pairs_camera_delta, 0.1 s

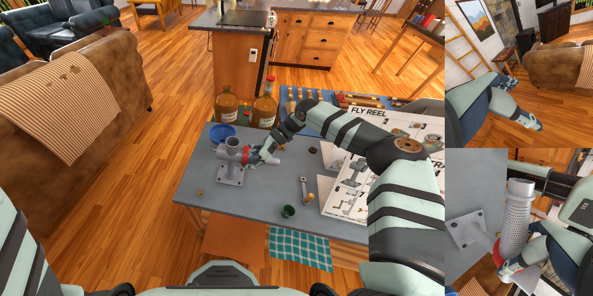R 101 33 631, -74 16 65, -21 87 -45, 76, tips 11 -6 105, 20 83 106, 4 83 106, -8 36 47. L -444 -142 258, -28 25 93, 82 -44 37, 81, tips 13 10 103, 18 -89 104, 3 -89 105, -11 -90 102. Base. Head 0 50. Camera 678, 0 -64 -77

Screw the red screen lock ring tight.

R: position x=+2 y=+0 z=-2 rotation rx=+18.5 ry=+3.4 rz=-2.1 grip=+2 thumb thumb_x=+0 thumb_y=-1 thumb_z=+0 index index_x=+0 index_y=+2 index_z=+0 middle middle_x=+0 middle_y=+3 middle_z=+0 ring ring_x=+0 ring_y=+0 ring_z=+0 | L: position x=+1 y=+0 z=-2 rotation rx=+0.0 ry=-0.1 rz=+0.0 | base forward=+0 left=+0 turn_left=+0.0
